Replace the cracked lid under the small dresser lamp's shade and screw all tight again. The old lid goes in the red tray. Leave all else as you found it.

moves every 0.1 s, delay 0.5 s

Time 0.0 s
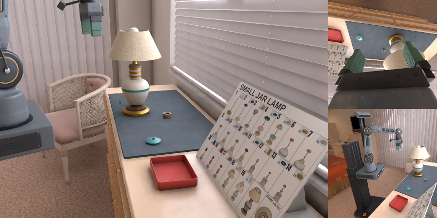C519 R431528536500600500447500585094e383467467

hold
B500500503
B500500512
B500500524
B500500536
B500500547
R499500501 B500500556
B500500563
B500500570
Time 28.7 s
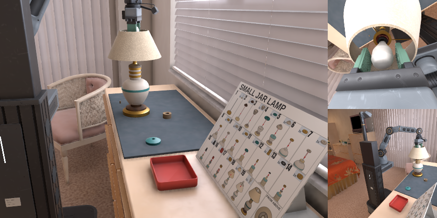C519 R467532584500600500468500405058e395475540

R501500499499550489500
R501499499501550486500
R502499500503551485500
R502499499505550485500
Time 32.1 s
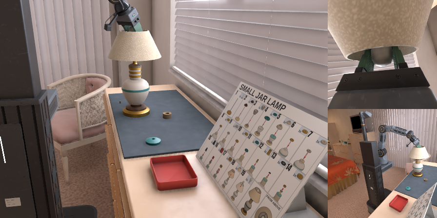C519 R468530586531582548416499555044e379468528

R498499500500477500500
R499500500500491500500
hold
hold
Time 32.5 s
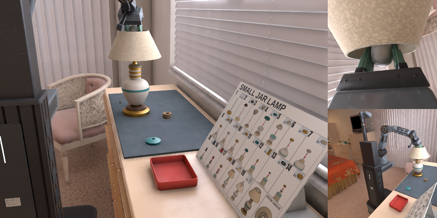C519 R467530586503582557400500505044e389471530

R501493500
R500484500
R500475500
R500468500
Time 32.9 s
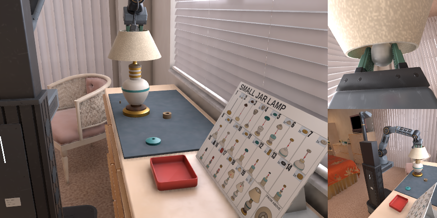C519 R466529586487582556402500478044e394473532

R500464500
R501464500
R504466499
R509470496
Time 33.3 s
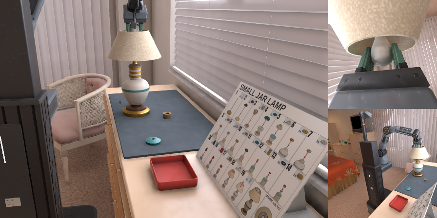C519 R466525586488582556402500478044e393473532

R520477490
R532487485
R543503480500499500500
R548518477
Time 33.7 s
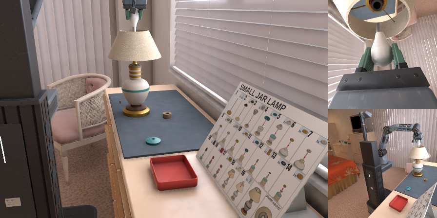C519 R467510586488582556402500478044e393473531

R547532477
R542542479
R537549481500499500500
R532553484
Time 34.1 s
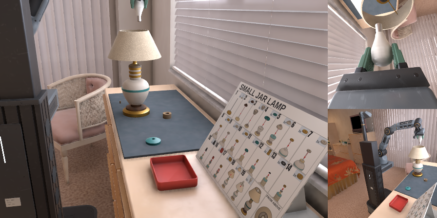C519 R477501581487582556402500478044e406479532

R527557487
R523558489
R519559492
R515561495500499500500
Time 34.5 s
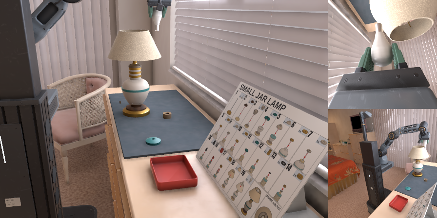C519 R496516571487582556403500477044e422493530

R510562498
R506562501
R500563504
R495561509500499499500
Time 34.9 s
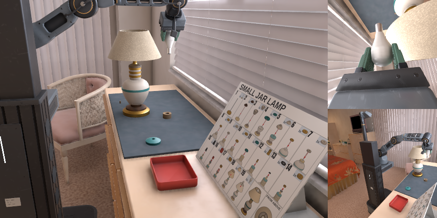C519 R507540565486582556403500476044e431505529

R489556513
R485551516
R485541514
R488533511
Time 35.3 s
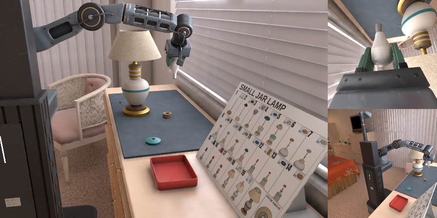C519 R511564565485582556403499475044e435512529

R493523506
R497515502
R499507500
hold
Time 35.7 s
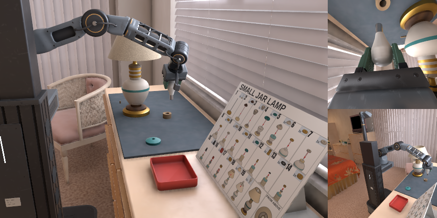C519 R506591571485582556403500474044e437518533

R500500500
hold
R500500499
R500500497
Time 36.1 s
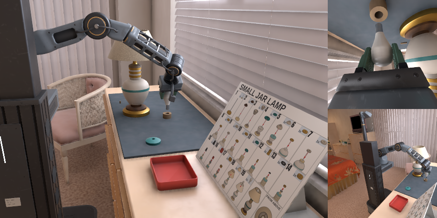C519 R504600573485582556403500474044e437520534

R500500495500500501500
R500499495501500501500
R500500495
R499502497
R499504499
R500505500
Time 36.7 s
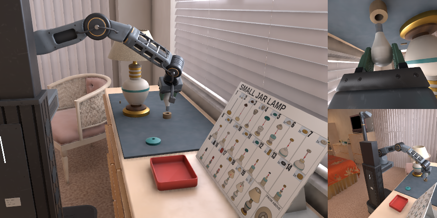C519 R504601572485582556403500474044e438520533

R500505500
R500505500
R500505500
R500505500
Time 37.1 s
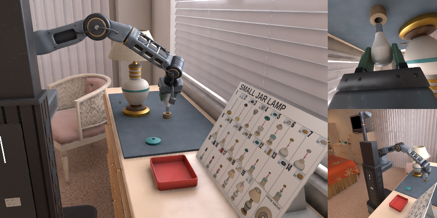C519 R504601571485581556403500474044e438520532

R500504500
R500504500
R500505500
R500505500
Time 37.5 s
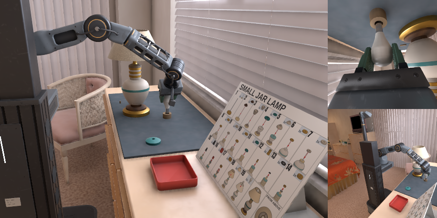C519 R504604571484581556403500474044e438522532

R500505500
R500505500
R500505500
R500504500
